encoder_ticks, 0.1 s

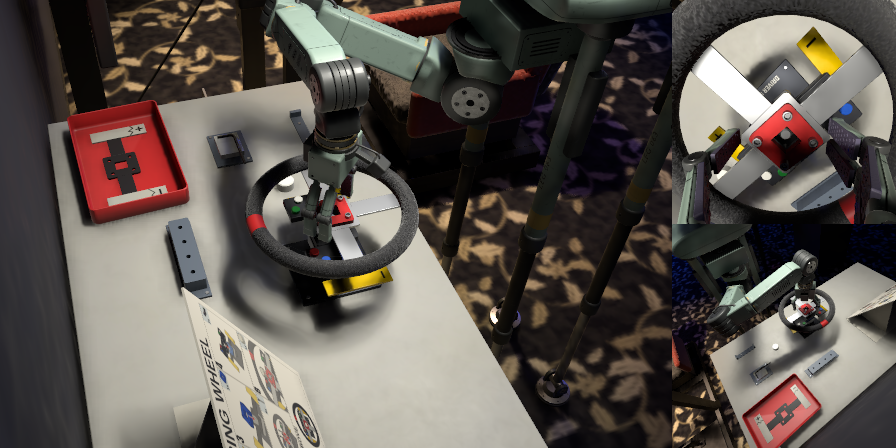R joints 33 107 -68 117 -65 101 -46, 568 188 988, 0 0 -100, 70 71 0, 97. Torso joints 617. Base. Camera 883 1000 1844, -26 -65 -71, -94 33 4
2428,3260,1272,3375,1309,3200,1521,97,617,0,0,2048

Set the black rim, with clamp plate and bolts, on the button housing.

2428,3262,1276,3373,1312,3201,1521,92,617,0,0,2048
